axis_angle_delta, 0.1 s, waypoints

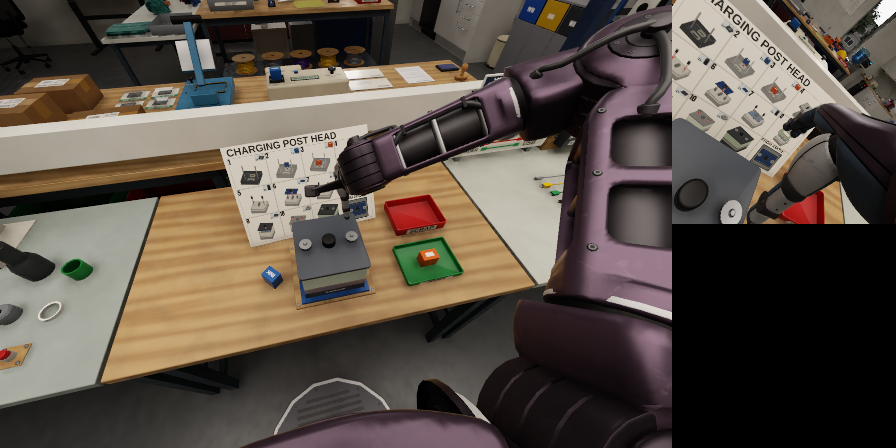R 493 -118 267, 9 -2 -100, 99 -10 9, 81, tips 13 -11 103, 20 89 104, 5 90 105, -8 33 56, -18 33 50. Base. Head -13 52. Camera 125 -19 650, 61 -14 -78, -22 -98 0

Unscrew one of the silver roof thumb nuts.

position: -1.8 -1.5 -0.7; rotation: 0.12 0.25 -0.96 15.9; thumb: 0.0 0.0 0.0; index: 0.0 0.0 0.0; middle: 0.0 0.0 0.0; ring: 0.0 0.0 0.0; little: 0.0 0.0 0.0
base: 0.0 0.1 0.0
head: 0.7 0.2
